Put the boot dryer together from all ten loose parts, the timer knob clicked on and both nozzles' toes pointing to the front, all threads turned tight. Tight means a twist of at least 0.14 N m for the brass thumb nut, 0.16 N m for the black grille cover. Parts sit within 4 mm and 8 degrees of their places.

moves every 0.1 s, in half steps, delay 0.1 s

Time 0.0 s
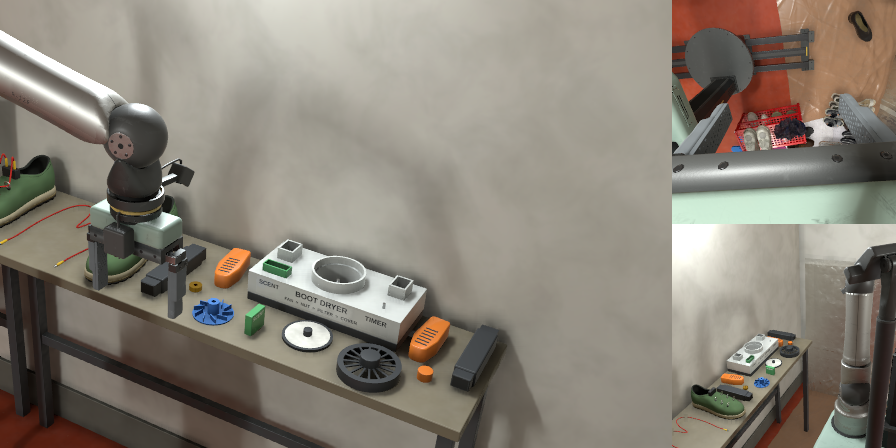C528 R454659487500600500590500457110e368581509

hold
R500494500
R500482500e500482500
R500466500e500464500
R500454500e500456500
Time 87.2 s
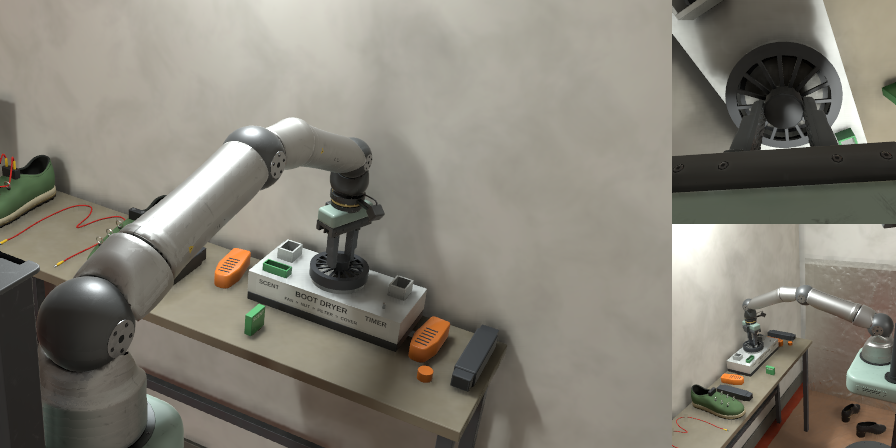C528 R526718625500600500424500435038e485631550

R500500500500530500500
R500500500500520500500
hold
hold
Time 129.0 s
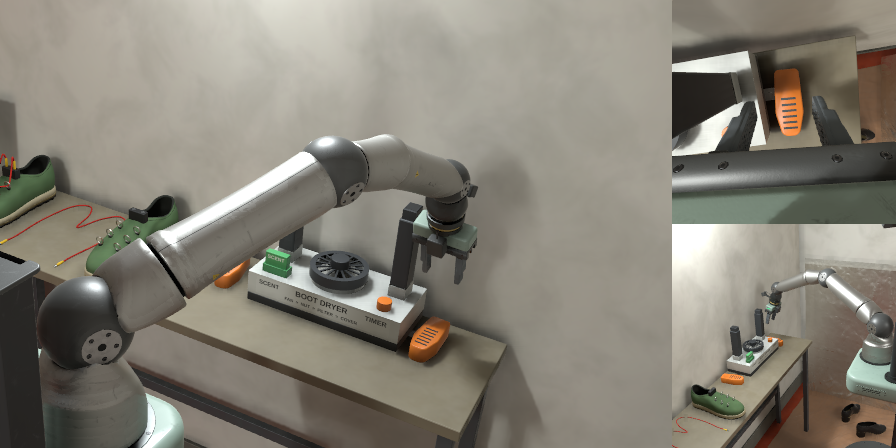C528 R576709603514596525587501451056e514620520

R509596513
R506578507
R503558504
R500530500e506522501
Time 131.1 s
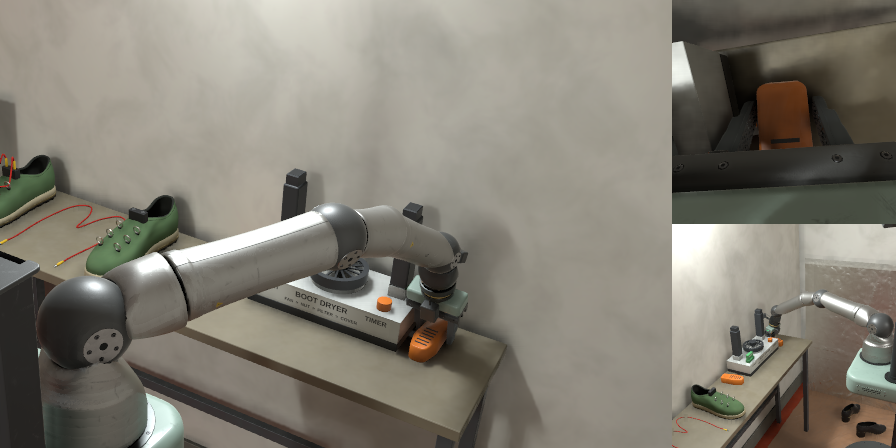C528 R578743606514596526588500452056e518649527

R500500500500500500490
R500494500500500500490
R500472500500500500490
R500444500
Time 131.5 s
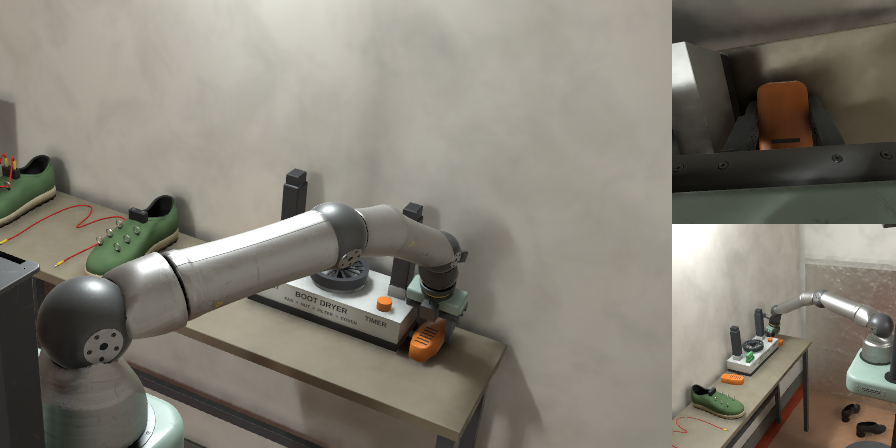C528 R578742606514596526588500452046e518649527

R498416499
R497400496
R494394490
R490394484
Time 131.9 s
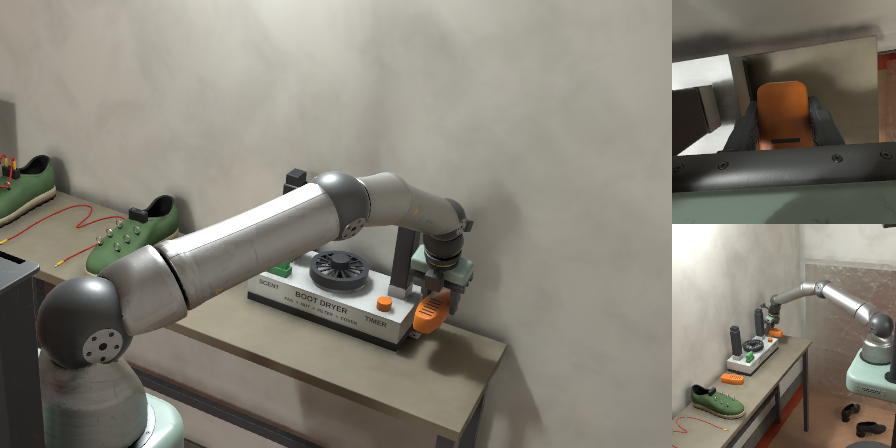C528 R577723605514596526588500452046e517636525

R484396477
R479398470
R476400467e481416456
R474402466e478422457
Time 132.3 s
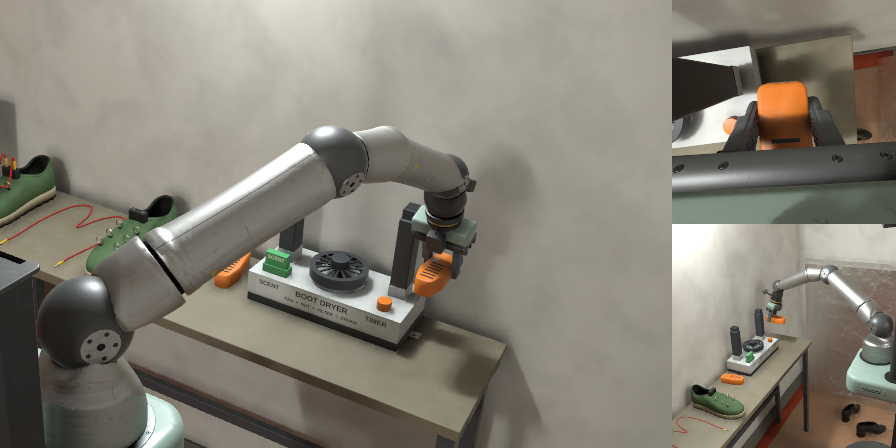C528 R573700599514596526588500452046e514616518

R471404464e472422456
R467404462500498500500e468426454
R466406460
R465406461499498502500
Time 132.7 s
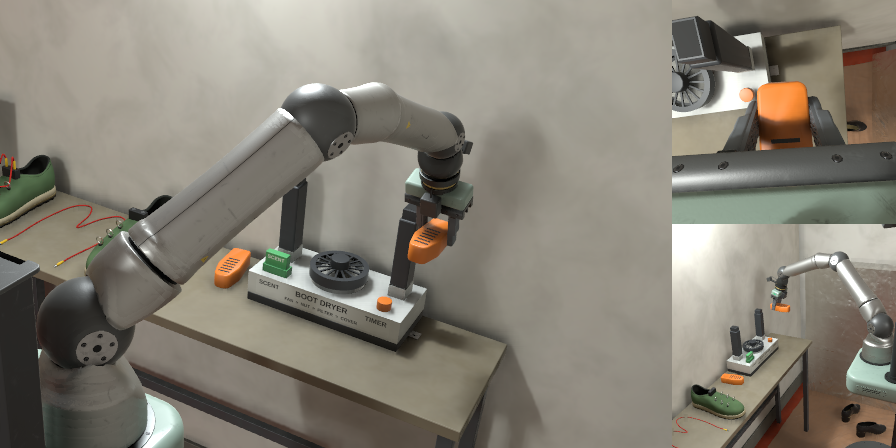C528 R567678591514595526588500453046e508598507

R463404465
R462406469500498500500
R458406480500496500500
R461410499
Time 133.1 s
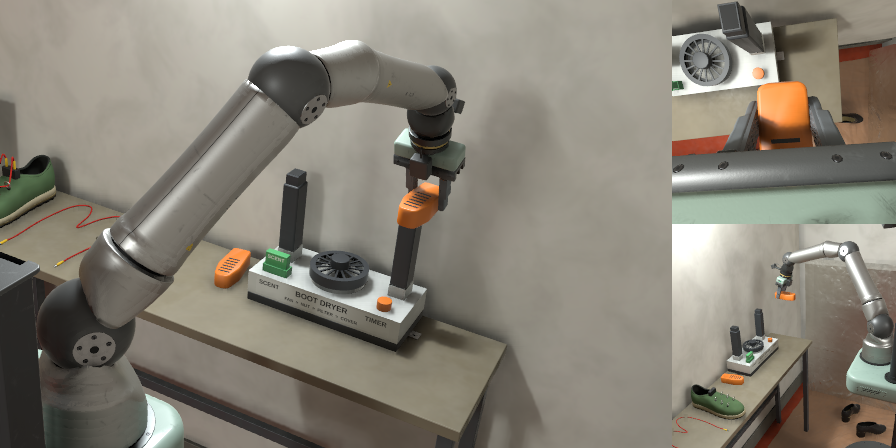C528 R558657584514595527589500454046e498584498

R472436540
R486470577499498502500
R502512594
R514542593500498500500
